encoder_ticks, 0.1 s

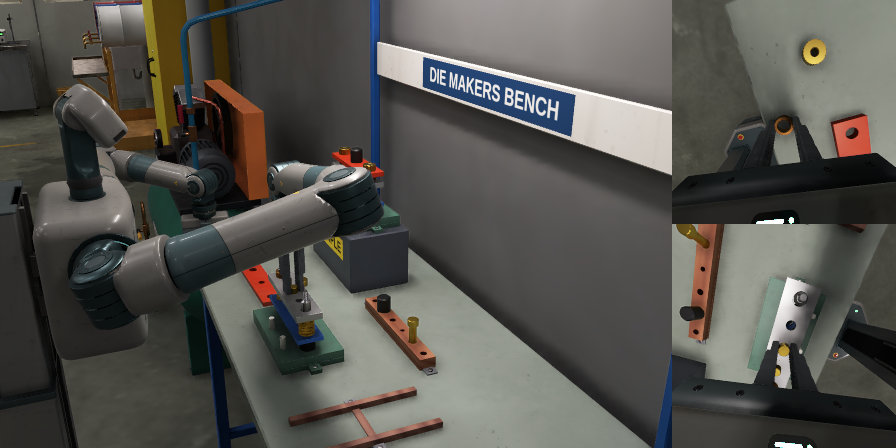R joints 109 17 -98 117 -75 80 -1, 460 5 142, 0 0 -100, -99 -15 0, 20. L joints 108 93 -117 139 -97 85 -51, 338 453 16, 0 0 -100, 99 -12 0, 33. Torso joints 669. Base. Camera 90 -1334 832, 31 88 -36, 94 -34 -2
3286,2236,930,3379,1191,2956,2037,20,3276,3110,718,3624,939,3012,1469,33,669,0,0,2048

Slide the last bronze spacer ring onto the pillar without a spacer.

3286,2237,929,3380,1191,2956,2037,30,3281,3108,724,3627,948,3020,1473,23,669,0,0,2048
